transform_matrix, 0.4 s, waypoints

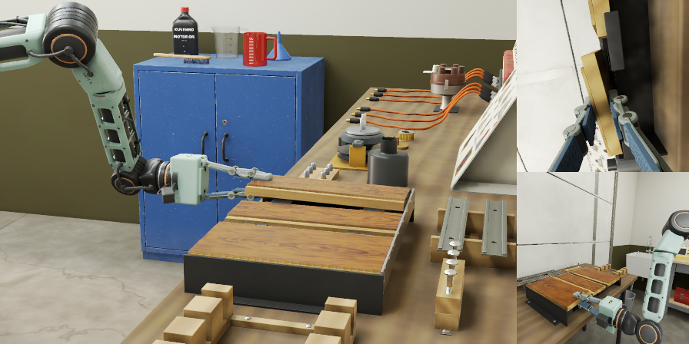R 673 273 74, 100 0 -1, -1 -11 -99, 19. Base. Camera 1087 -1216 521, -26 93 -26, 96 27 0
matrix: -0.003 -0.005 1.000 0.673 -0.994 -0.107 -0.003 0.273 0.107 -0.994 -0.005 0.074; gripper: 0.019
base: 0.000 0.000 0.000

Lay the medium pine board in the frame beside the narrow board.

matrix: 0.008 0.019 1.000 0.677 -0.996 -0.094 0.010 0.278 0.094 -0.995 0.018 0.071; gripper: 0.000
